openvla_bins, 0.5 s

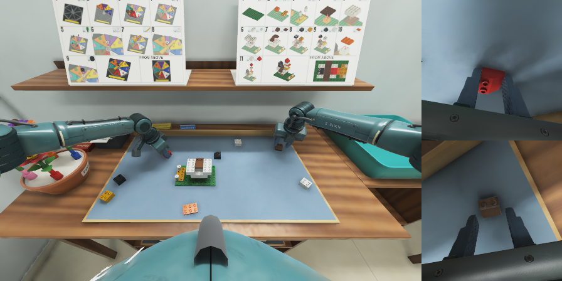R 336 17 665, 8 55 83, 96 19 -22, 41. L -213 62 660, 18 59 79, -73 -46 50, 31. Base. Head 0 42. Camera 511, 0 -74 -67

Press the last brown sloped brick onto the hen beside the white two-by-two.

126 143 140 128 129 129 94 128 128 128 128 128 128 2 128 128 128 128 128
